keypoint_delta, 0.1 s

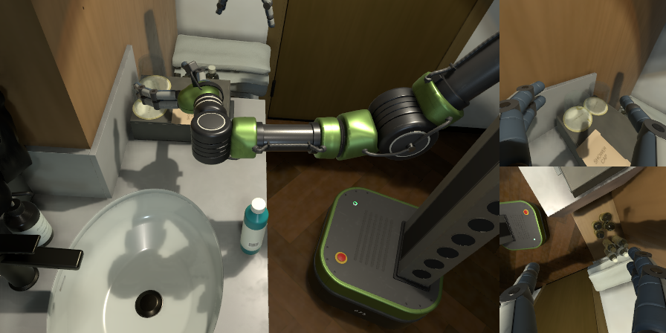R 37 565 937, 0 100 0, -93 0 37, 126, tips 0 -75 146, 12 74 147, -12 74 147. L -140 557 647, -73 19 66, 67 1 74, 111, tips 0 65 145, 12 -63 147, -12 -63 147. Camera 764, 7 80 60, 100 -8 0

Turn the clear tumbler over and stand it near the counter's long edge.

R500525500500499500500500500 L500525500496500497502500504t500500500i500500500m500500500
